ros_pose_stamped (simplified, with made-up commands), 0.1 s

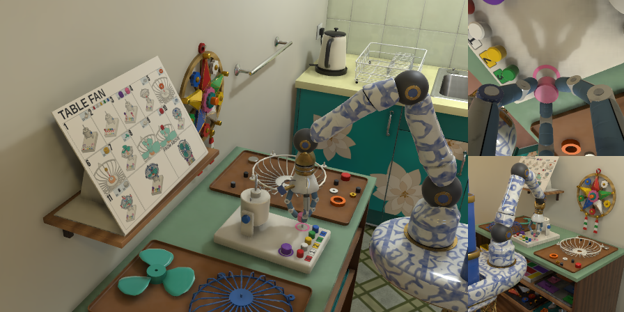R 440 124 79, -7 6 -100, 48 -87 -9, 27, tips 0 -21 146, 19 11 146, -18 11 146. Base. Camera 114 1444 1007, 35 -81 -47, -91 -41 2
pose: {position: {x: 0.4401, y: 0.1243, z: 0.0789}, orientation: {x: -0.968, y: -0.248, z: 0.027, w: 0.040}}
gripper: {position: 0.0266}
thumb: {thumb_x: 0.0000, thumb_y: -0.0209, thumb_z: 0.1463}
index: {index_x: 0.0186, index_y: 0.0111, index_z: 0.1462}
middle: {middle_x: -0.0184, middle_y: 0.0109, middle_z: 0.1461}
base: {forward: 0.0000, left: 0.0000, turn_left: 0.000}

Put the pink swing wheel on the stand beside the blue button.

pose: {position: {x: 0.4394, y: 0.1253, z: 0.0760}, orientation: {x: -0.968, y: -0.248, z: 0.027, w: 0.040}}
gripper: {position: 0.0120}
thumb: {thumb_x: 0.0000, thumb_y: -0.0111, thumb_z: 0.1421}
index: {index_x: 0.0056, index_y: 0.0034, index_z: 0.1404}
middle: {middle_x: -0.0055, middle_y: 0.0033, middle_z: 0.1399}
base: {forward: 0.0001, left: 0.0002, turn_left: 0.001}
